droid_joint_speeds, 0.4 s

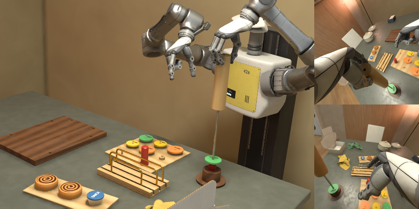R joints 101 26 -42 78 -116 93 -101, 619 145 357, 2 42 -91, 100 -6 0, 59, tips 10 -1 134, 16 102 136, 7 47 80, -11 44 71. L joints 100 77 -48 92 98 -95 28, 618 343 460, 1 -3 -100, -96 28 -2, 38, tips 14 -24 134, 25 -78 136, 7 -78 135, -11 -72 131. Torso joints 518. Base. Camera 1722 1374 822, -59 -73 -34, -79 61 5

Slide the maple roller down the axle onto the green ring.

[0.00, 0.00, 0.00, 0.00, 0.00, 0.00, 0.00, 0.43, 0.000, 0.000, 0.000, 0.000, 0.000, 0.000, 0.000, 0.000, 0.000, 0.000, 0.000, 0.000, -0.21, 0.16, -0.06, 0.31, 0.01, 0.26, 0.08, 0.78, 0.000, 0.000, 0.000, 0.000, 0.000, 0.000, 0.000, 0.000, 0.000, 0.000, 0.000, 0.000, -0.002, 0.000, 0.000, 0.000]
